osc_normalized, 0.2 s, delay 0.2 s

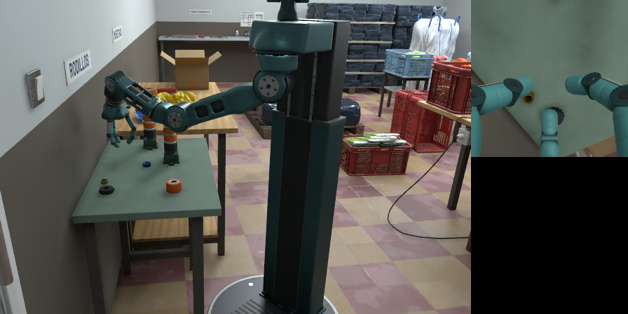R 273 -566 144, -7 9 -99, 10 99 8, 37, tips 0 -27 152, 23 13 152, -23 13 153. Base. Camera 1015 725 636, -68 -64 -36, -69 73 2

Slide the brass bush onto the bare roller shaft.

[0.200, 0.015, -0.158, -0.052, -0.044, 0.089, 0.50, 0.000, 0.000, 0.000, 0.000, 0.000, 0.000, 0.000, 0.000, 0.000, 0.000, 0.000, 0.000]
